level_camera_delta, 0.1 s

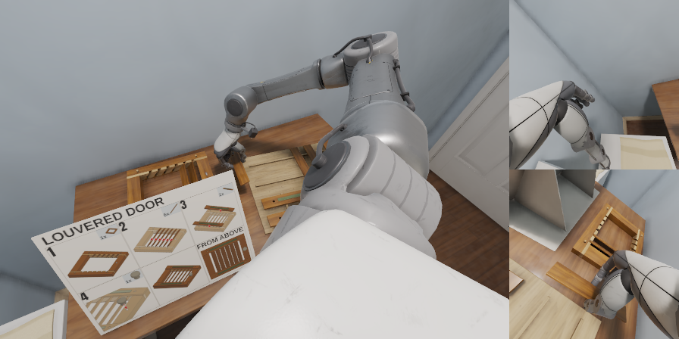R -63 599 534, 33 94 11, -89 35 -28, 17, tips 15 28 134, 17 73 135, 7 48 67, -11 46 60. L -606 112 -12, 0 100 0, 81 0 -59, 104, tips 9 10 133, 25 -112 135, 6 -113 135, -11 -113 131. Base. Head -54 50. Camera 690, 0 77 64, 100 0 0

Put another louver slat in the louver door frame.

R447499490504498489485t501511498i500490498m500500500r500499500 L500500500500500500500 B500500500 E501500
